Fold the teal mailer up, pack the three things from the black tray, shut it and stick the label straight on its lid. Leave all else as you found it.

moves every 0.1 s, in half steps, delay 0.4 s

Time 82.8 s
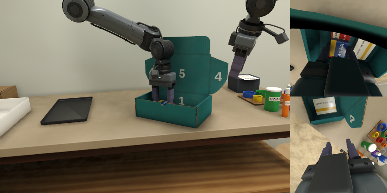C516 R572533430489594531554479581049e609439343 L515570463499600500583500445051e441473470

L500500500500500500510
hold
hold
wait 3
L499478498
L499440498
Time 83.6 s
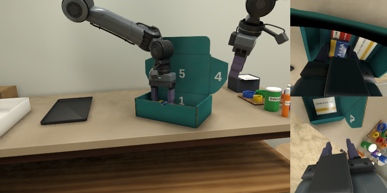C516 R571533430489594531554479581049e609439343 L515570463500600500583500445062e441473470

L493418504500506500489
L480418513503516498500e474500498
L465434524507530496500
L450454534508544493500
L443466538508552493500
L439470538510556492500
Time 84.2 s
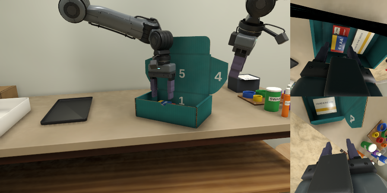C516 R571533430489594531554479581049e609439343 L514559463500600500582500443061e437473468

L442472539510556492500
L439472538510556492500
L442472539510554492500
L443472538510554492500
L457476542509554491500
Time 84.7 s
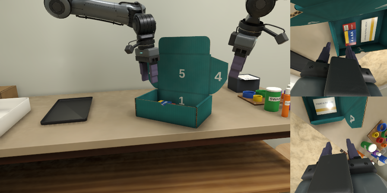C516 R572533430489594531554479581049e609439343 L501545472508599506552501415050e420466479

L476480548510556490500
R507502517 L499484551511556491500
R521504546 L524490555510554492500
R529504569 L538494561510554492500
R530502570499500498500 L544494563510554492500e528488530
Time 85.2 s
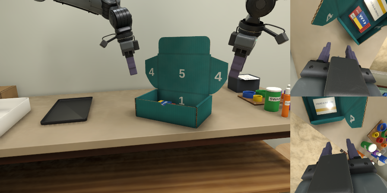C516 R571533430489594531554479581049e609439343 L486538483519598508502508400050e398449489

R522502552 L532496546508542493500e523488526
R509502525 L516498521
R501502502 L503502501500504500500
hold
hold
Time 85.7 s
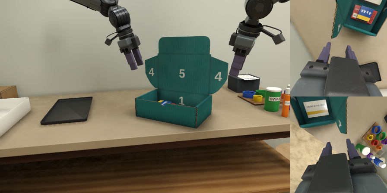C516 R577534442490594531554479581049e607446351 L492535499531595504453519414050e399442496

Le495508491
Le492522477
Le491530468
Le492530465
Le493532463
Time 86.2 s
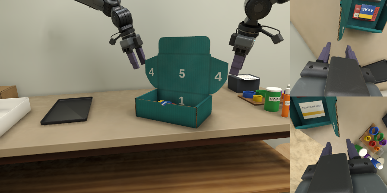C516 R578535446490595531554479581049e607448354 L494535501532595503446521419050e401441498

Le497534461
Le498534460
Le500534459
Le504534457
hold
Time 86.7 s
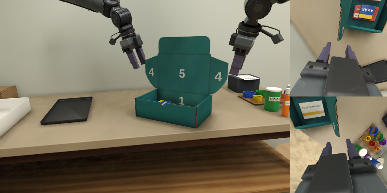C516 R578535445490595531554479581049e607448354 L494535501532595503446521419050e399449489

hold
hold
R482500512500500500494 L519498489502500499494
R463500525 L538498477
R464500527 L538498477
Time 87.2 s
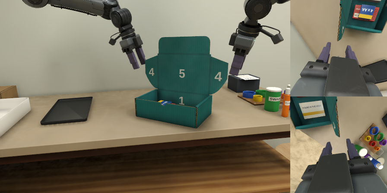C516 R578535445490595531554479581049e607448354 L494535501532595502446521419050e399457480

R474500519 L529498482
R480500504500500500470 L513500482
R482502492501502502462 L500502479497498499462
R481502483502516503500 L490504478496486497500
R482504476503530505500 L485504476497472495500e468504463
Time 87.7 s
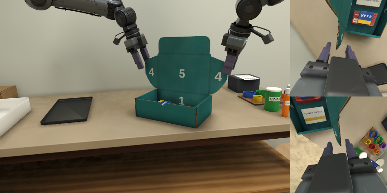C516 R572535450490595531554479581043e604452357 L500534498533594503446522419050e403460479

R481506474506538506500 L481506469496462493500
R478506473507542508500 L485506469495456491500
R477506479507550508500 L491506471494450490500
R475506484508556510500 L494506473494444490497
R473506488509556511500e466512471 L499506473492442490500
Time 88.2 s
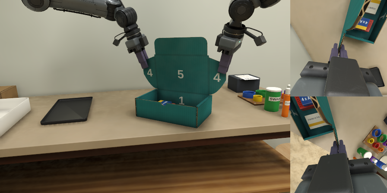C516 R567535447492594533564480574006e602453354 L500535492534594505456521413007e401461474

R473506492508556510500e461518478 L503504473492444490500
R473506497508558510500e453526485 L508504473494444490500
R470506500506558510500e449530494 L511504474494442490500
R472506504506558510500 L513504474494442490500
R474504507508558510500 L515504478494444490500
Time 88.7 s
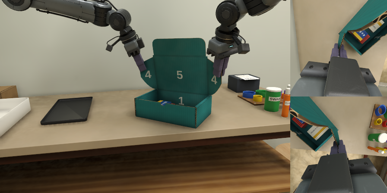C516 R561536442502591541592483534006e595454342 L497536485536591518504517402007e393462460

R475504509508556510500 L516504480494444490500
R475504512508556510500 L519504480494442490500
R476502515507558508500 L523502483494442490500
R478504514508554507500 L521504484496448489500
R480514502517532497500 L508514482508468486500
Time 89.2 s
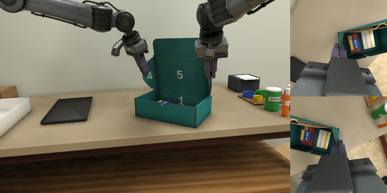C516 R554537441516590541597492479006e581462341 L499537478532590531557508418006e395466450

R483526486526510485500 L495526478524490482500
R483536477531502478500 L488536475531500478500
R484540479533500477500 L487540477533502477500e489498481
R486540483534498479500 L489542481533502477500e503502480
R490542485536498478500 L492542486533502477500e516506475
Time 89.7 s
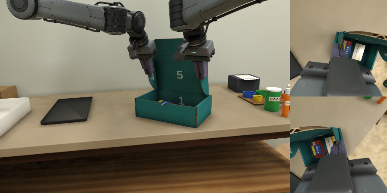C516 R548538443530587540577503437006e564471348 L503538473525587543588498453006e408473443

R491540489533498477500 L495540487532502480500e529510470
R492534493528498480500 L497534490531502481500e538514470
R496524497522500486500 L501524493522502486500
R497514499514500492520 L502516495513500490500
R497506499 L501508497506500494500
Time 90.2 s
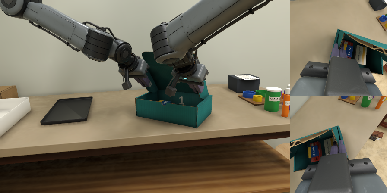C516 R544549437546562564578507438006e556471345 L499548467541563566588493452006e406472437

hold
R500500500499500498500
hold
R500500500500500500500
R502500499
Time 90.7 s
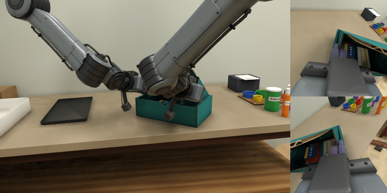C516 R543555436551544574579509439006e547474350 L499554466548543576586491451006e414475431

R503500498498498497500
R502500495497496495500
R492492482495494496500
R481480465493494495474e498484464
R467462445488494500500e496472436 L502502499
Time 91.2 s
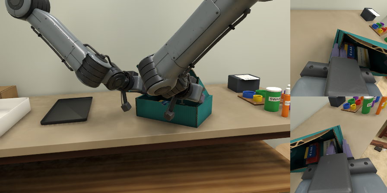C516 R543555436552544574579508440026e547474350 L498554466548544576586491450006e414475431

R456446437481496506500e502462421
R451434440475498512500e498456421
R445426455474498515500e486454430
R444424469475500516500e469456440
R450424489473500517500e452464455
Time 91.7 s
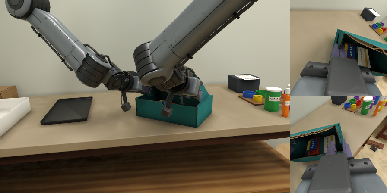C516 R538548427549549572583501444026e547470341 L498554466548544576586492450006e414475431

R456426524474500519500e430478481
R470436558475500516500e408496515
R495460578475500516500e396510544
R514482579476500515500e402516563
R514494550485500510500e442512548
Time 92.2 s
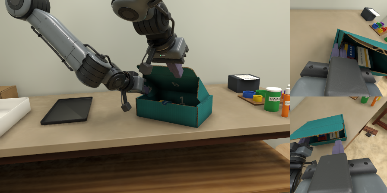C516 R523528418538573557583500445000e541458323 L499554465548544576586492450006e414475431

R504498516
hold
R502500499
R504504503
R512522514
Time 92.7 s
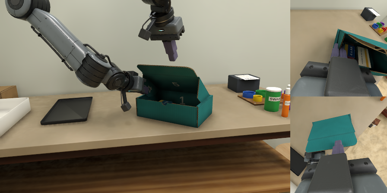C516 R522520435528587542583500444000e518460333 L498554466548544576586492450006e414475431

R521540521501500497500
R513536511
R500522496500498500500 L500500500500500500520
hold
hold
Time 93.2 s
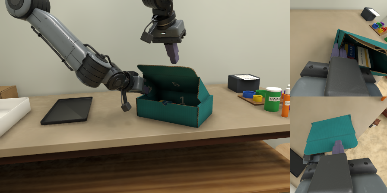C516 R524523437528587542583500444000e519461335 L499554466548544576586492450006e414475431

hold
L502500499
hold
hold
hold
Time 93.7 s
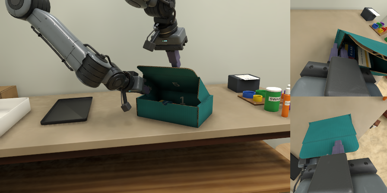C516 R525527437528586542583500445000e522463335 L499554466548544576586492450012e414475431

L497500499
L490492485
L479482470
L467474457
R496504497 L453468457499500503500
R491520489 L438470500490504515500e419466515
R487538480 L431472549481510527500
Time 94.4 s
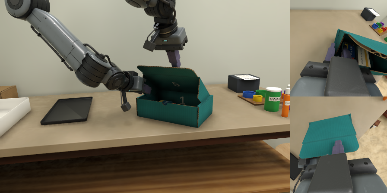C516 R525527437528586542584500445000e522463335 L498554464548544576586492450026e413474430

R484550479 L454472578470510533500
R486554478 L487474580461508533500
R491552480 L522478572456504531500
R490546485 L540482567455502530540
R494530490 L552486556460500527540
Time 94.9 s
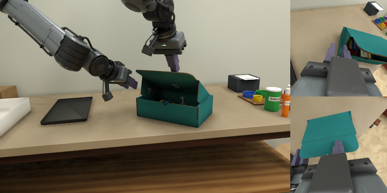C516 R524532434528586542583500445000e523462334 L484546462545555570585497448026e395467434

L557492546465500524540e551536488
R503490501 L564498533468500520540e581558439
R510456513 L578508516471500518540e616564440
R517426527 L597514510476500515540e643556464
R527416540 L610514505478500514540
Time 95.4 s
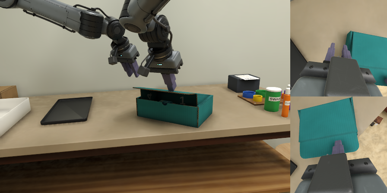C516 R521544430528586542583499445000e525462333 L489540482526588540583501445026e392463454

R524422535502500499500 L610518501478500514529
R502436503509500495500 L606526494480500513500
R478454469513502490500 L599538481483502511500
R467480449515502490500e517470452 L590552464487502510500
R470496455513500490500e525478459 L573562459491500505500
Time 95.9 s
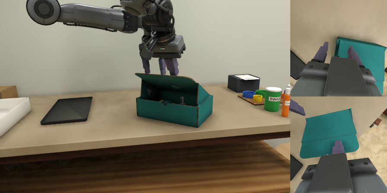C516 R524531435528586542584500445000e522462334 L513542487510598516584500445066e424477443

R484502475509498495500 L548568459495500503500
L521562468497500502500
R498500501500500500500 L506536485
L500510496
hold
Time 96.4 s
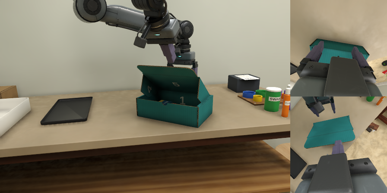C516 R520520429534579551583500445000e523457326 L539554481500600502583501444094e458476448

hold
hold
R505514509 L498504497
R510528515 L496508493
R513524516 L496506493
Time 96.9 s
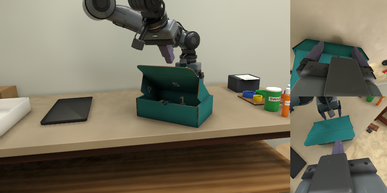C516 R519520428534579552584500445000e524456325 L542563476499600500583500444094e463475448

R510518513 L494502494
R504522507
R499530498
R499538498
R500542500
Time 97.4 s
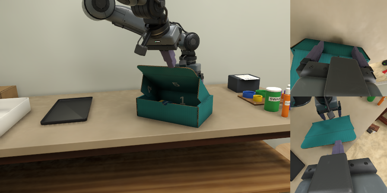C516 R521525430534578552583500445000e525458327 L542564475500600500583500444094e463475447

R503544501
R504546503
R507548508502502499500
R510550515502502499500
R515548524497500502500
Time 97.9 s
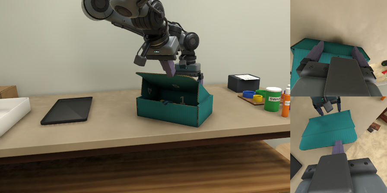C516 R520532429534579551584500445000e526459328 L542563476500600501583500445094e462475447

R514544522489500509500
R514536517482500512500
R514528517476500515500
R515524519475500516500
R513518520473500517500
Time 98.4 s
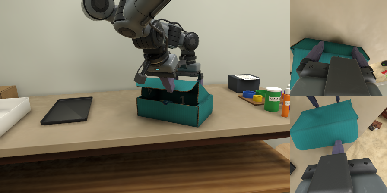C516 R520545429533581549583500445000e527462332 L542563476500600501584500445094e462475447

R514506517471502518500e499524548
R514496517469502519500
R511496517469500522500
R508500514469500522500
R502510508475500516500
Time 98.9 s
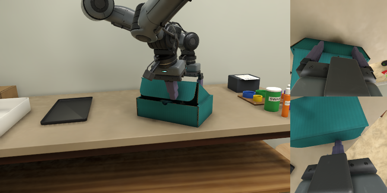C516 R523553433520593530584500445000e526467341 L542563476500600501584500445094e462475447

R498522501483500511500
R497528495
R496528493500500500500
R496524493
R498516497
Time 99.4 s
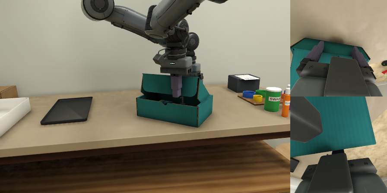C516 R525553437502600502583500445000e527474356 L542564475500600501583500445094e462475447

R499508498
hold
hold
L498464508500500500460
L490428519500500500460
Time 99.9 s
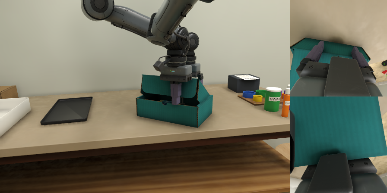C516 R524559435500600500583500444000e523473357 L541564475500600501583500445093e462475447

L466422521498500501460
L441432512
L423448497500500500460
L415462483500500500460
L413480466501500502460
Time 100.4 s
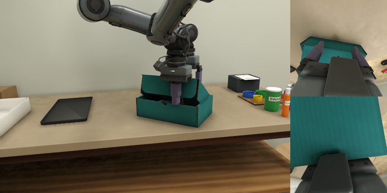C516 R524559435500600500583500444000e523473357 L540554478500600501583500445094e459476446

L420496455501502502460
R498508501508500493500 L445516459498502501468
R499506503517500489500 L475528475
R499508503520498487500 L490528485
R499506503520500487500 L491526489
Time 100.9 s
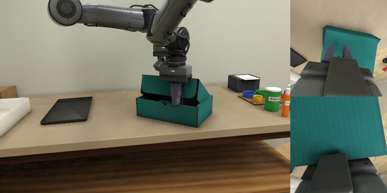C516 R524559435500600500583500444000e523473357 L520543475500600500584500445032e438479438

R498506501517500489500 L492526490
R498504497514500492500 L493524492
R498492485512500493500 L494524494
R500476470508500493500 L495524496
R520456462510500492500 L497524495
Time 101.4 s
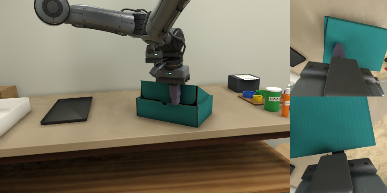C516 R524559436511598515583500444000e520470350 L512549468500600500583500444000e430478435

R546446454512500493500 L498524497
R562442454512500493500 L499524498
R567442460511500491500 L500522500
R568444462511500491500 L500516500
R563448465510500492500 L501514502e501500513
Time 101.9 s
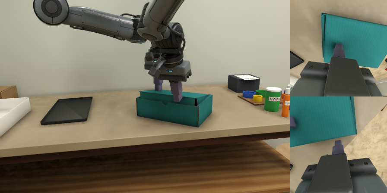C516 R527552429517595525583500444000e521465339 L511555466500600500583500444000e429478435

R538468479507500496500 L501510502e500500512
R513490495503500498500 L500508500e500500504
Le501500502
L498504501
L496484500503500498500
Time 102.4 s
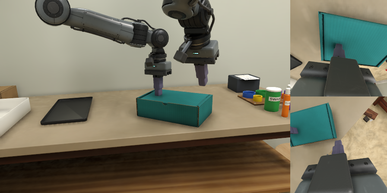C516 R544537418523591534583500444000e533455320 L511559466500600500583500444000e430478436

L488458500505500497500
L470442500507500496500
L453442501509500495500
L441446501509500495500
L436450501507500496500
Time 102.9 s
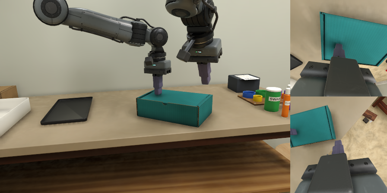C516 R545537418524591535583500444000e535453319 L510556466501600502583500444000e428478437

L436450501507500496500
L441454501506500494500
L463474500504500495500
L488492500
hold
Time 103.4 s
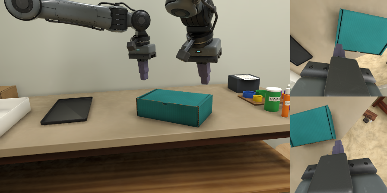C516 R545537418524591535583500444000e535453319 L496541466505599509583501444000e410474436

hold
hold
hold
B503498505
B513491518
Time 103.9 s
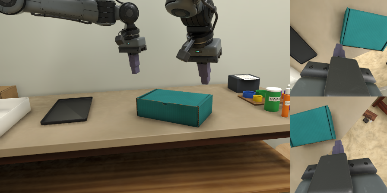C516 R545537418524591535583500444000e535453319 L490536466508599512583500444000e399469434

L503500501 B526482536
B537475550
B543472558
B543472558
B538475551
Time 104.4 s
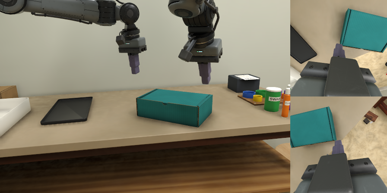C516 R547537421522591536585500448000e539453321 L490536468507599512585500448000e401469434

B528481538
B514491520
hold
hold
hold
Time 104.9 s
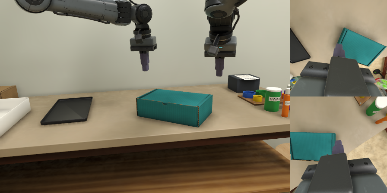C516 R565537448515591540594500466000e576453347 L500536481505599513594500466000e418469428

hold
hold
hold
hold
R521500518502488491540 L500500500500514502500
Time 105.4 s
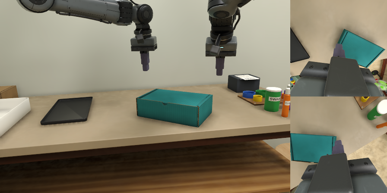C516 R566537450514591540595500468000e582453352 L500536482504599513595500468000e421469428

R544500535504476483540 L500500500501530504500
R552500543505472480540 L502500501499536504500
R552500543505470480540 L500500500499534504500
R551498541505470478540 L500500498499534504500
R549498541505472478540 L500500502501534504500
R549500541505472480527 L500500500499534504500
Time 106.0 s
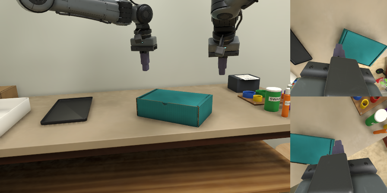C516 R570537454516589543597494477000e586455354 L500536482504599513591502458000e421469428

R549500541507470480500 L500500500499534504500
R551500541505472480500 L502500500499534502500
R549500541505472480500 L498500500501534504500
R549502541505470480500 L500500500501536504500
R549504539505472480500 L500500500499536504500
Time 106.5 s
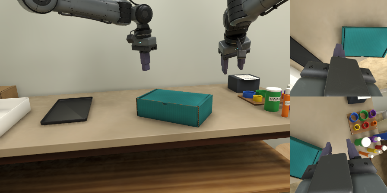C516 R584537465520583552597475503056e600457360 L500536482504599511571505430000e424470426

R549506539505472480500 L502500500499534504500
R547508540505472480500 L500502500499534504500
R549510541505472480500 L499500502499534504500
R549510539505472478500 L500500500501534504500
R549510539505472478500 L500500498501534504500
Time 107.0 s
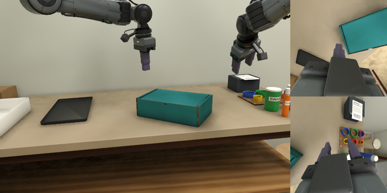C516 R598537477520576562585456527056e614456367 L500536482504599509543506410000e427471424

R547512540505470480500 L498500500499534504500
R549512539505470480500 L502500500499534504500
R549512539505472480500 L502500500499534504500
R545514540505472480500 L499500502501534504500
R543516539505472480500 L500500500501530504500
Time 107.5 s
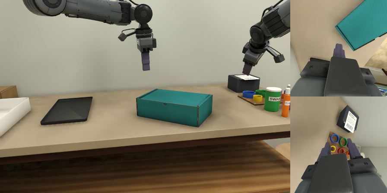C516 R612540488516569571564438545056e625455376 L500536482503600508511508401000e429472424

R539518540505472480500 L500500500499518502500
R531524542505472480500 L500500500498506500500
R521530544505472478500
R511534545503472481500
R504538542503472481500
